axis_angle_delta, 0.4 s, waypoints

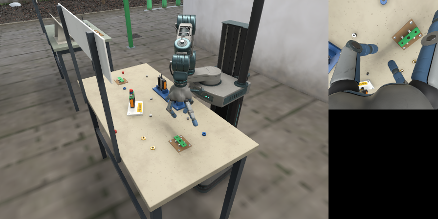R 495 204 121, -1 -1 -100, 99 -11 -1, 42, tips 0 -30 157, 124 0 138, 0 30 157, -124 0 138. Base. Camera 1042 828 732, -48 -66 -58, -80 60 -2

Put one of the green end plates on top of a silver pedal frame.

position: 6.0 7.3 -4.8; rotation: 0.42 -0.69 0.59 0.8; gripper: 4.1; thumb: 0.0 0.0 0.0; index: 0.0 0.0 0.1; middle: 0.0 0.0 0.0; ring: 0.0 0.0 0.0
